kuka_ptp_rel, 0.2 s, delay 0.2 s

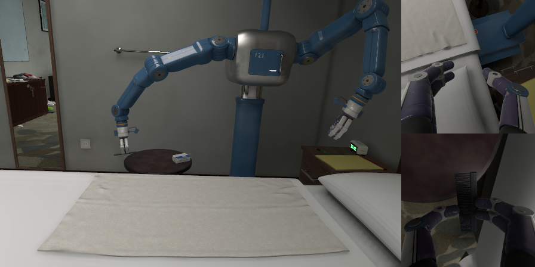R joints 49 67 52 72 -52 -137, 110 -692 581, 14 13 -98, 96 21 17, 26, tips 0 -23 130, 12 20 130, -12 19 131. L joints 132 26 109 4 -37 -42, 440 239 825, -18 -40 -90, -94 35 3, 52, tips 0 35 145, 12 -34 147, -12 -33 147. Torso joints 688. Camera 1496 -356 1101, -96 4 -27, 3 100 5

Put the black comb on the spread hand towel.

R: PTP_REL {A1 6.39, A2 0.31, A3 -1.80, A4 -8.58, A5 -0.49, A6 11.02}
R: GRIP(10.9)
L: GRIP(52.1)
